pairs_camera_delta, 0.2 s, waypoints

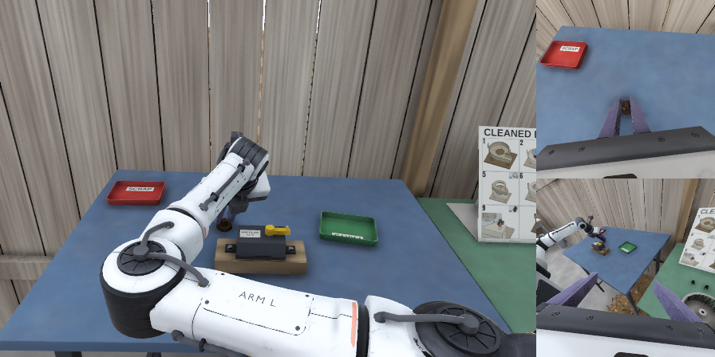R 543 84 493, -66 19 73, 75 8 65, 128. L -100 87 881, -25 47 85, 94 -11 33, 20. Camera 520, 6 -89 -46

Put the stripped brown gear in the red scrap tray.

R: position x=+0 y=+0 z=+0 | L: position x=+0 y=+2 z=+0 rotation rx=+0.0 ry=+0.0 rz=+0.0 grip=+1
